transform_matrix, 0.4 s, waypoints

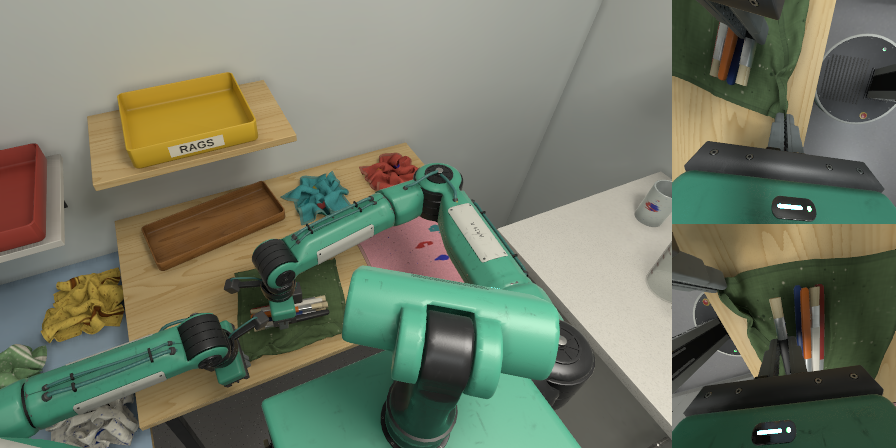R 436 66 48, 1 2 -100, 99 -14 1, 14. L 380 172 34, 17 -24 -96, -98 0 -18, 2. Base. Camera -68 157 921, 61 -27 -74, -39 -92 1
right matrix: 0.143 0.990 0.009 0.436 0.990 -0.143 0.019 0.066 0.020 0.006 -1.000 0.048; gripper: 0.014
left matrix: -0.047 -0.984 0.173 0.380 -0.971 0.004 -0.241 0.172 0.236 -0.179 -0.955 0.034; gripper: 0.002
base: 0.000 0.000 0.000

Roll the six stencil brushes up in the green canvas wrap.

right matrix: 0.134 0.991 0.014 0.450 0.991 -0.134 0.024 0.065 0.026 0.011 -1.000 0.056; gripper: 0.009
left matrix: -0.045 -0.986 0.163 0.379 -0.972 0.005 -0.235 0.173 0.231 -0.169 -0.958 0.034; gripper: 0.003
